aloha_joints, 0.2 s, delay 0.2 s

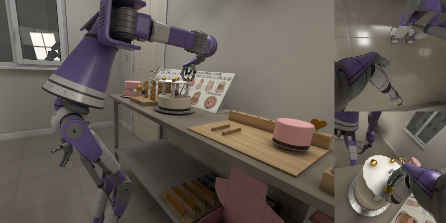R joints 106 15 -79 53 117 -89 -84, 540 -12 1014, -1 1 -100, -52 85 2, 30, tips 15 24 124, 24 69 125, 6 69 125, -10 40 66. L joints -20 18 -3 50 65 -43 -15, -191 225 534, -69 -60 -40, -40 -14 91, 96, tips 15 12 123, 21 -106 124, 4 -106 125, -13 -107 122. Torso joints 462. Base. Camera -232 -890 1079, 56 79 -24, 82 -57 6
[-0.347, 0.309, -0.050, 0.876, 1.142, -0.745, -0.256, 1.00, 0.015, 0.012, 0.123, 0.021, -0.106, 0.124, 0.004, -0.106, 0.125, -0.013, -0.107, 0.122, 1.842, 0.264, -1.384, 0.924, 2.046, -1.558, -1.465, 0.31, 0.015, 0.024, 0.124, 0.024, 0.069, 0.125, 0.006, 0.069, 0.125, -0.010, 0.040, 0.066, 0.462, 0.000, 0.000, 0.000]

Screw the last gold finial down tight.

[-0.347, 0.309, -0.050, 0.875, 1.143, -0.745, -0.258, 1.00, 0.015, 0.012, 0.123, 0.021, -0.106, 0.124, 0.004, -0.106, 0.125, -0.013, -0.107, 0.122, 1.851, 0.241, -1.390, 0.894, 2.037, -1.590, -1.508, 0.31, 0.014, 0.024, 0.123, 0.024, 0.069, 0.125, 0.006, 0.068, 0.125, -0.010, 0.040, 0.066, 0.462, 0.000, 0.000, 0.000]
